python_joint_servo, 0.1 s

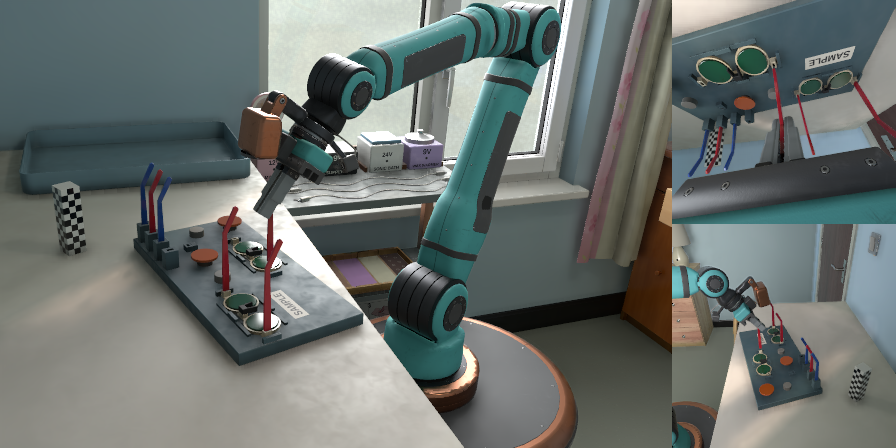R joints -34 -29 128 -10 45 16, 438 220 138, 56 23 -80, -38 93 0, 4. Camera 545 1182 539, -21 -89 -40, -98 21 4
arm.servo_j([-0.588, -0.501, 2.232, -0.167, 0.778, 0.280])
arm.gripper.move(0.004)

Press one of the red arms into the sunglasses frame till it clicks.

arm.servo_j([-0.590, -0.500, 2.243, -0.171, 0.767, 0.286])
arm.gripper.move(0.000)
